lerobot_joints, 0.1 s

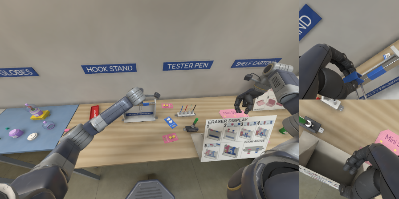R joints 60 90 -85 28 89 -101 -23, 427 -573 285, -67 19 -71, 72 -3 -69, 27, tips 16 26 124, 23 67 126, 7 67 125, -10 40 66, -21 39 59. L joints 12 57 -65 88 12 -84 56, 590 13 261, 20 2 -98, -98 1 -20, 11, tips 15 -34 124, 23 -59 125, 7 -60 125, -10 -42 56, -22 -42 51. Torso joints 701. Base. Camera 115 -9 745, 70 -6 -71, -8 -100 0
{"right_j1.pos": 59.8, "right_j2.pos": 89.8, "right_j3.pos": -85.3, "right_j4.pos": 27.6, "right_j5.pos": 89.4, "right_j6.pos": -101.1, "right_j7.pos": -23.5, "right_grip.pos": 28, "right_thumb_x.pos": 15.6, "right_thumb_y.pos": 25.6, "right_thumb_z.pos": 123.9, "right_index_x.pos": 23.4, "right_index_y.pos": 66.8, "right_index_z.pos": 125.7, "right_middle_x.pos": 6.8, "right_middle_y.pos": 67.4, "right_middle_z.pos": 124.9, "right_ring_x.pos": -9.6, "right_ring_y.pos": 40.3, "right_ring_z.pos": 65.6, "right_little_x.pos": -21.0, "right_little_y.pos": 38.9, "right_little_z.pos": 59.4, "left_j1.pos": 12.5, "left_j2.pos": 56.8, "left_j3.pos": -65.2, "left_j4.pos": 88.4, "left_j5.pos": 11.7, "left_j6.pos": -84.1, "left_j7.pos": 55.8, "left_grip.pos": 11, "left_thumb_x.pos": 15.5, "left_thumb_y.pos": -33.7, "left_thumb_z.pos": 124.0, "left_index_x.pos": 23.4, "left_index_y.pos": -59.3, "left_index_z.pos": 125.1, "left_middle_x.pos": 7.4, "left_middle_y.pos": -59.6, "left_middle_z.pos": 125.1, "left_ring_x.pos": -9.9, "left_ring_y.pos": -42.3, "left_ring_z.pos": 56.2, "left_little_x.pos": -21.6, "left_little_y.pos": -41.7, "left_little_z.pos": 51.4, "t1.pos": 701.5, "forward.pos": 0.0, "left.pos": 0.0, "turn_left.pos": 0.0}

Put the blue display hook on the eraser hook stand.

{"right_j1.pos": 59.9, "right_j2.pos": 89.8, "right_j3.pos": -85.3, "right_j4.pos": 27.9, "right_j5.pos": 89.4, "right_j6.pos": -101.1, "right_j7.pos": -23.3, "right_grip.pos": 27, "right_thumb_x.pos": 15.6, "right_thumb_y.pos": 24.9, "right_thumb_z.pos": 123.6, "right_index_x.pos": 23.4, "right_index_y.pos": 66.7, "right_index_z.pos": 125.7, "right_middle_x.pos": 6.8, "right_middle_y.pos": 67.5, "right_middle_z.pos": 124.9, "right_ring_x.pos": -9.6, "right_ring_y.pos": 40.3, "right_ring_z.pos": 65.4, "right_little_x.pos": -21.6, "right_little_y.pos": 38.7, "right_little_z.pos": 59.4, "left_j1.pos": 6.8, "left_j2.pos": 58.5, "left_j3.pos": -64.5, "left_j4.pos": 82.3, "left_j5.pos": 10.6, "left_j6.pos": -81.9, "left_j7.pos": 58.8, "left_grip.pos": 0, "left_thumb_x.pos": 18.3, "left_thumb_y.pos": -60.7, "left_thumb_z.pos": 112.5, "left_index_x.pos": 21.1, "left_index_y.pos": -45.7, "left_index_z.pos": 119.6, "left_middle_x.pos": 5.3, "left_middle_y.pos": -47.1, "left_middle_z.pos": 119.2, "left_ring_x.pos": -10.4, "left_ring_y.pos": -41.9, "left_ring_z.pos": 56.7, "left_little_x.pos": -21.3, "left_little_y.pos": -41.7, "left_little_z.pos": 51.4, "t1.pos": 702.1, "forward.pos": 0.0, "left.pos": 0.0, "turn_left.pos": 0.0}
